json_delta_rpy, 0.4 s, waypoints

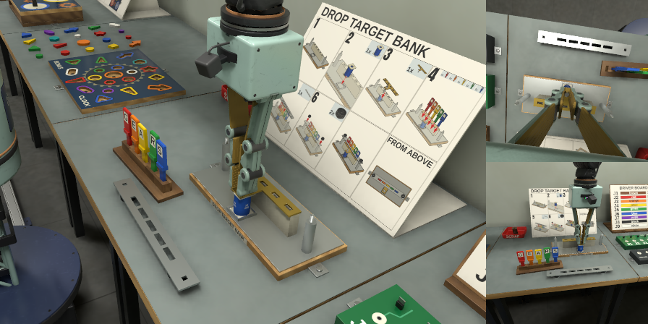R 414 -704 85, 0 0 -100, -1 100 0, 12. Base. Camera 81 -1218 506, 45 71 -54, 86 -51 6

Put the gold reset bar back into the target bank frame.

{"arm": {"position": {"x": 0.0, "y": 0.0, "z": 0.1}, "rotation": {"roll": 0.0, "pitch": -0.1, "yaw": 0.0}, "grip": 0.14}, "base": {"forward": 0.0, "left": 0.2, "turn_left": 0.0}}
